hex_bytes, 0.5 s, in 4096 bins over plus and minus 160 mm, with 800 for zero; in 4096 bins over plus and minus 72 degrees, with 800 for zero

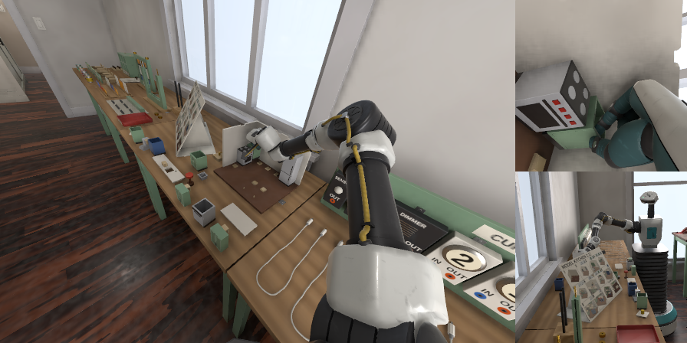R 50 408 725, 30 79 53, -65 -24 72, 0, tips 15 41 124, 16 55 125, 6 46 62, -10 43 56, -22 42 51. Base. Head -45 30. Camera 503, 8 61 79, 99 -13 0

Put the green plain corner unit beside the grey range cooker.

85D7E287D800800800FFF81680680380F7E97F8800800800800800800800800800800800800800800
